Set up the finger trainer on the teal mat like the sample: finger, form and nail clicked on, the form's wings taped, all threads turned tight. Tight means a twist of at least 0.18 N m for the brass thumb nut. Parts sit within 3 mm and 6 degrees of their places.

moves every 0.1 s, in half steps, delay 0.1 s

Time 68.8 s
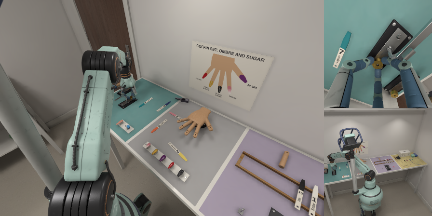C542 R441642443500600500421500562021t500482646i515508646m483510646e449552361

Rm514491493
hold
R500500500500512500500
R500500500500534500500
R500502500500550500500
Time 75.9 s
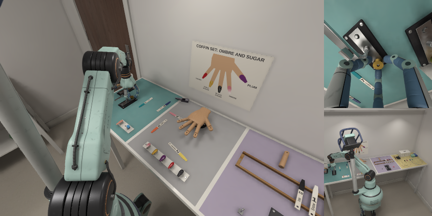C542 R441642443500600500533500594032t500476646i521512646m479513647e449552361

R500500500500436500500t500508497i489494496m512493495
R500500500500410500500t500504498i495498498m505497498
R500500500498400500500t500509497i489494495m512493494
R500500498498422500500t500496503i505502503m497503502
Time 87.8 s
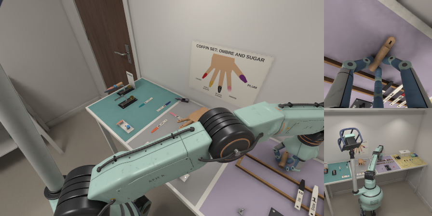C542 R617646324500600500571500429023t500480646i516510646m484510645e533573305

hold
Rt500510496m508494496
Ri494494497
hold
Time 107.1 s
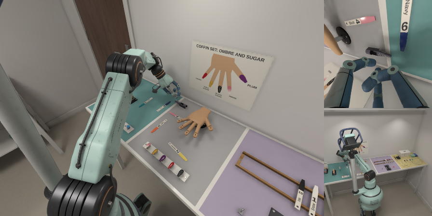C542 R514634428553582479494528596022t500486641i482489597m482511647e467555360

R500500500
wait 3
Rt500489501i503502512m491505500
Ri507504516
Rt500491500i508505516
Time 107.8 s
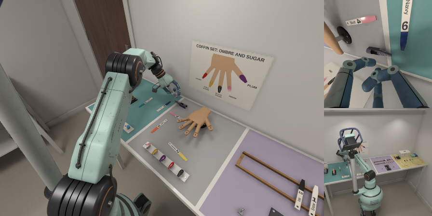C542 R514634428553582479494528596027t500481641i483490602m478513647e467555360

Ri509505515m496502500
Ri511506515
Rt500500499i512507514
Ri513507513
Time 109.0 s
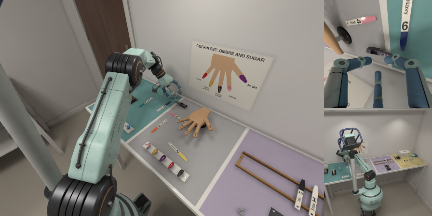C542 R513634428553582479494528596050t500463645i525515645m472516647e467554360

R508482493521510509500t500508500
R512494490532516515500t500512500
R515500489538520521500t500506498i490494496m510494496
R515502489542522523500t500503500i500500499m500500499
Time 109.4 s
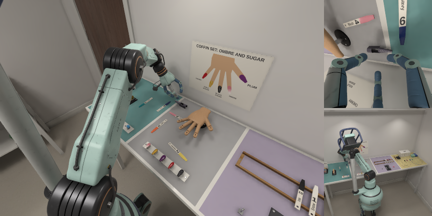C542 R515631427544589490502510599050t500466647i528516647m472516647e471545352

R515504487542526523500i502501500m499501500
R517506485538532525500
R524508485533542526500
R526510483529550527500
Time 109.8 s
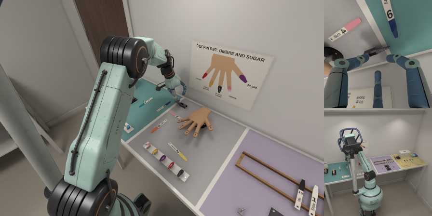C542 R518632425528595510525483595048t500467647i528516646m473516646e476537343

R526512483522552529500
R523512487514548528500
R519510490507538522500
R512506492505526515500
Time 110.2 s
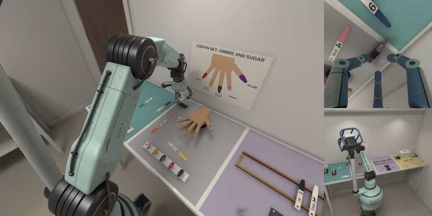C542 R524635422513598517562479575049t500467647i528516646m473516646e482537340

R507504495502512509500
hold
hold
hold
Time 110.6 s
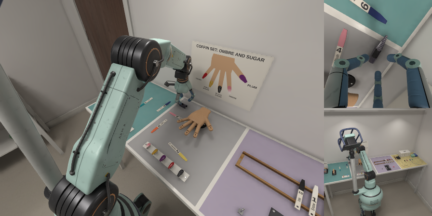C542 R525635421509598517569481570049t500467647i528516646m473516646e483538340

R500504502493500503500t500502500i498499500m502499500
R502508502489500506500t500506498i494496498m506496498
R503512505486500509500t500502500i498499500m502499500
R502514502484502509500t500505498i494496498m506496498
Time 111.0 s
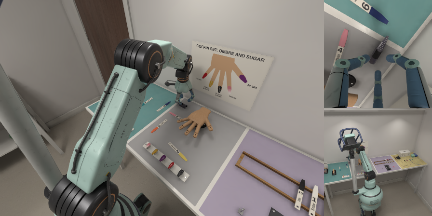C542 R525637421506599511570488571042t500471646i525515646m476514645e484540342

R502516502484502509500t500500501i499500500m500500501
R501516504486500507500t500505499i494496498m506497498
R502520502t500500501i500500501m500500501
R500522500498500502500t500499501i502501502m498502501
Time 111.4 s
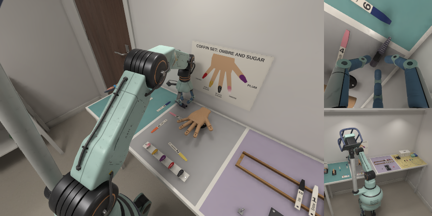C542 R525641422500600500570500571033t500474646i521512645m479512645e487550349

R500524500
R500522500m497502501
R500514500t500499500
hold
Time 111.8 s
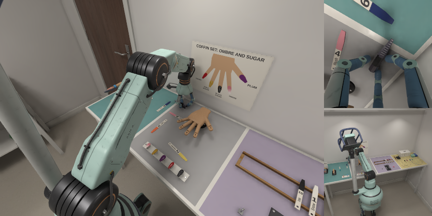C542 R525645422500600500571500571040t500472647i524514647m476514646e487552350

hold
hold
Rt500512500i489494500m510494500
hold
Rt500512500m510494500
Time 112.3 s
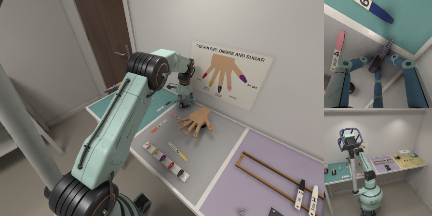C542 R525645422500600500571500571031t500477647i520512647m479512647e487552350

Rt500502498i497497497m502498498
Rt500506495i493494494m506495495
Rt500510493i489491491m511492492
Rt500511495i491492495m509493495
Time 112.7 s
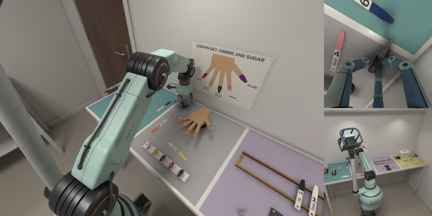C542 R525645422500600500571500571022t500479646i514510645m485510645e487552350

Rt500512495i495492497m505493497
Rt500511496i500492499m500493499
Ri501491499m498493500
Rt500513495m498492500
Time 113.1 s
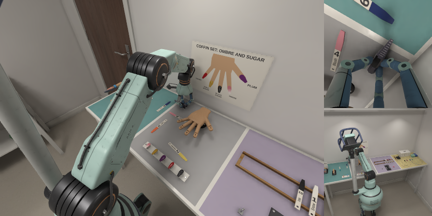C542 R525645422500600500571500571016t500478646i509509643m490509643e487552350

R496492499500498498500
R486476497502494498500
R464460494509488498500t500513495i501491498m500492498
R437450490515478495500
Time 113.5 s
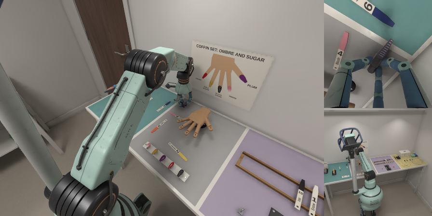C542 R523642421501600502568498573018t500478647i511509644m488509645e486549349

R417448484518470494500t500512495i493494495m507494495
R412446483518466492500
R411446485519466490500i493494496m505495497
R407448486519466490500i497493498
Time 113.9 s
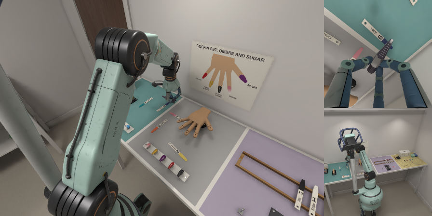C542 R503629419506598519546481586014t500478647i507509642m492509642e473528334

R405452485517466489500
R404456487515464489500
R404464491510464490500i499492498m501493498
R401472493508462490500
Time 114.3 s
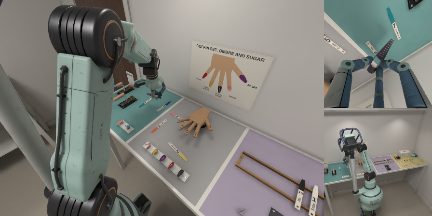C542 R484620416508595530523469592014t500478647i507509643m492509643e466520324

R401480495504460491500
R398486496502458490500
R396492498502458492500
R396496500500458492500i500491497
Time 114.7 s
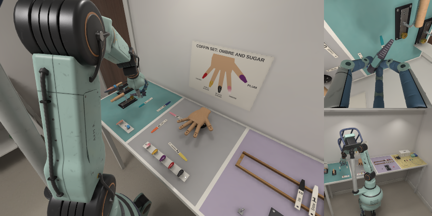C542 R462616415506593536492465593014t500478647i507509643m492509643e460515317

R398500500497456493500
R403504504493458492500
R412506508490462492500
R420508509485464493500m500492498
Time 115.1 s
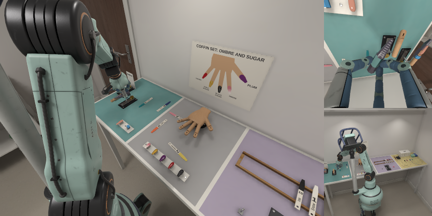C542 R439616416501594534460469587015t500478647i508509643m492509643e455516319

R432510512481466494500i497494497m502495497
R441512516475470493500
R451514520471474492500
R460518522469478493500
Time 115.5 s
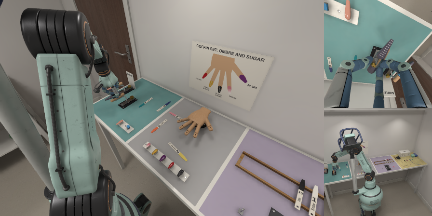C542 R425618418500598518439486578014t500478647i507509642m492509642e449521329

R471516520470482496500
R482512517476486497500
R490508508486492497500
R495504503
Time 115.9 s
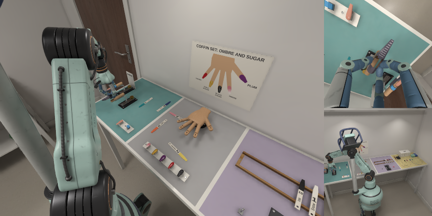C542 R419621422503600497428504570014t500478647i507509642m492509642e442532344

hold
Ri498492498m501494499
hold
R500500500498500498500
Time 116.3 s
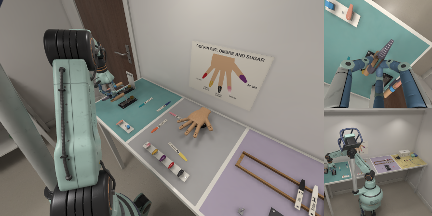C542 R418621422503600497428504570014t500478647i507509643m492509642e441532344

R500502500495498493500
R498508500496496491500
R498512500495496493500
R500508500497496495500
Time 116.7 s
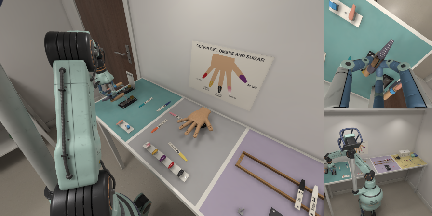C542 R418623422509599494427510568014t500478647i507509643m492509642e439534346

hold
R500502498
hold
R500500500
R500500500
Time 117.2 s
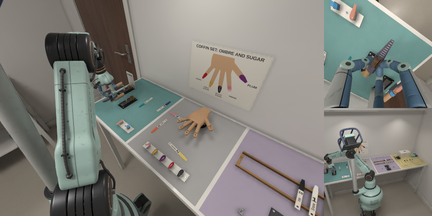C542 R419623421510599494427511567014t500478647i507509643m492509642e439535347

R500502498502500498500
R498504498
R498506500
R500510502
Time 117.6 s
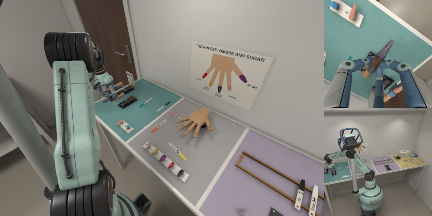C542 R418624421510599495427511567014t500478647i507509643m492509642e439534346

R502516500
R502520500
R500520500i498491497
R500516500
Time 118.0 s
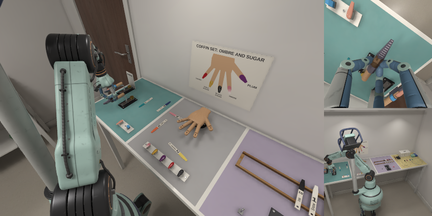C542 R419628421510599495427511567014t500478647i507509643m492509642e439535347

hold
hold
hold
Rt500519491i490487491m508490493
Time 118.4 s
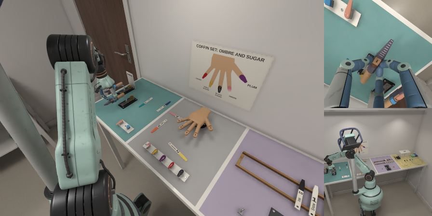C542 R419629421510599495427511567014t500478647i507509643m492509642e439536348

Rt500527485i481482482m518484485
Rt500528484i481481481m518484484
Rt500529483i481481482m518484485
Ri481483483m519484484
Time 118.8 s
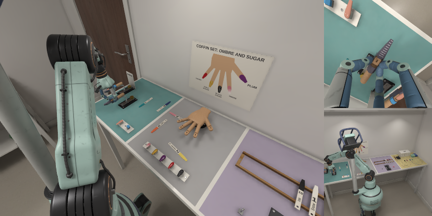C542 R419629421510599495427511567012t500479646i505508641m494508641e439536348

Rt500529484
Rm519484483
R500502500
R500508500
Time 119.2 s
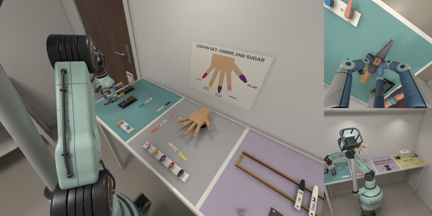C542 R419629421510599495427511567012t500480646i505509642m494509642e439536348

R500512500
R498512500
R498516500
R498520498
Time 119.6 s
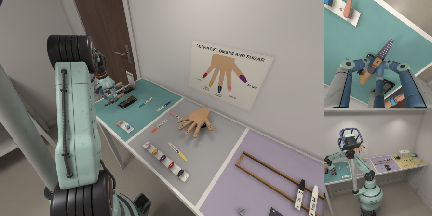C542 R419630421510599495427511567012t500479646i505509641m494509641e439536348

R498522498
hold
hold
R498514498
R498506498
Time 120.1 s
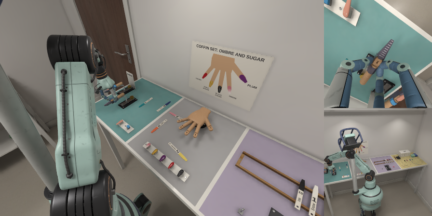C542 R419630421511599496427511567012t500480646i505509641m494509641e439536348

R498500498
R498494498
hold
hold
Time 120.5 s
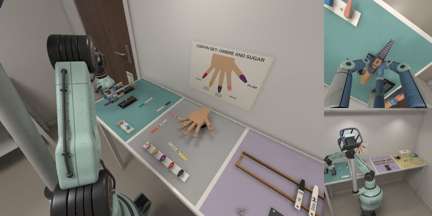C542 R419629421510599495427511567012t500480646i504510642m494509642e439536348

Rt500527485
hold
Rt500523488i484485486m517486487
Rt500515494i490488493m511490493
Rt500490504i514502506m488504506
Rt500462506i548521510m463518510
Rt500447503i556529507m445528507
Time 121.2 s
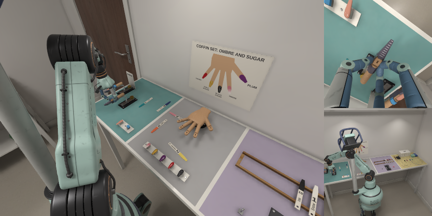C542 R419629421510599495427511567014t500478647i506509643m493509643e439536348

Rt500455498i545523501m448526500
Rt500473495i531516494m466517495
Rt500488496i517508495m482509495
Rt500493497m492504497
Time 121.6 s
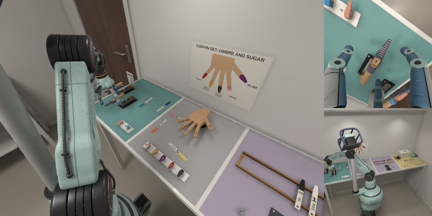C542 R418629421510599495427511567130t500425649i561535650m437537649e439536348

hold
hold
Rt500498500
hold
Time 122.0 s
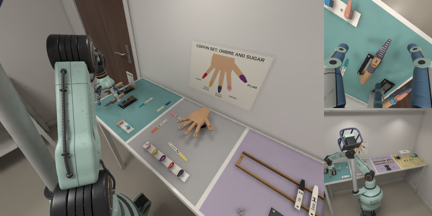C542 R418629421510599495427511567142t500418646i571541647m429541647e439536348

hold
Rt500501500
hold
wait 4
R510498510502500502500t500508500i493496500m507496500
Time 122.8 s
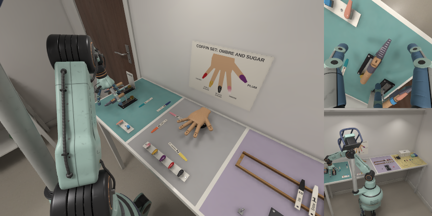C542 R418629421510599495427511567142t500418647i571541647m429541646e439536348

R520496519503500505500t500512500i490494500m511494500
R524496522505502507500t500511500i491495500m510494500
R524498524504502509500t500509499i491495499m509494499
R525498524505502507500t500506500i491495500m510494500
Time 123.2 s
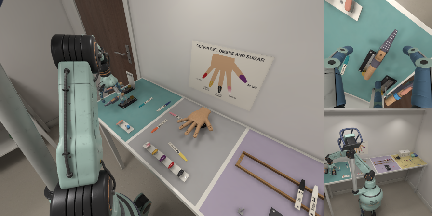C542 R422629425506600497427506568124t500430647i561535647m440535647e441536348

R525496524505502507500t500505500i491495500m510494500
R522496521503502507500t500506500i490495500m511494500
R519498516503502505500t500507500i491495500m511494500
R510500510t500508500i491495500m510494500
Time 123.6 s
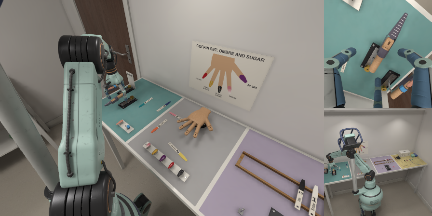C542 R428628431500600500428500569098t500439647i548528647m454527647e445538350

R503500503t500508500i490494500m511494500
Rt500508500i490494500m510494500
Rt500509500i490494500m504498500
Rt500509500i495497500m504498500
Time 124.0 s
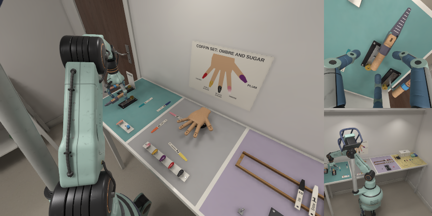C542 R429628431500600501428500569074t500449647i537522647m464520647e445538350

Rt500508500i491495500m509495500
Rt500518500i491495500
hold
hold
